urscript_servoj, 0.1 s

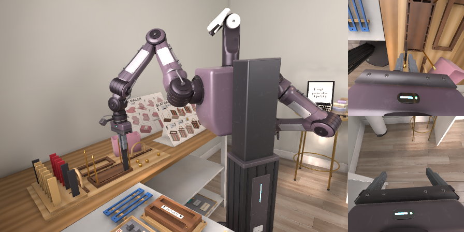R joints -49 31 12 126 25 -60 51, 322 -478 -6, 40 -55 -73, -81 -59 0, 110. L joints 138 2 108 135 42 21 69, 211 473 151, 0 0 -100, 88 47 0, 12. Torso joints 663. Base. Camera -721 499 542, 92 -28 -27, -31 -95 -6
servoj([-0.8559, 0.5435, 0.2089, 2.2043, 0.4319, -1.0526, 0.8857]) # right
rq_move(0) # right
servoj([2.4032, 0.0387, 1.8840, 2.3615, 0.7368, 0.3599, 1.2059]) # left
rq_move(227) # left
set_torso([0.663])
set_base([0.000, 0.000, 0.0000])

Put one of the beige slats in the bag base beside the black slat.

servoj([-0.8561, 0.5450, 0.2069, 2.2042, 0.4346, -1.0526, 0.8853]) # right
servoj([2.4465, 0.0095, 1.8210, 2.3530, 0.7495, 0.4428, 1.1883]) # left
rq_move(200) # left
set_base([0.000, 0.000, 0.0001])
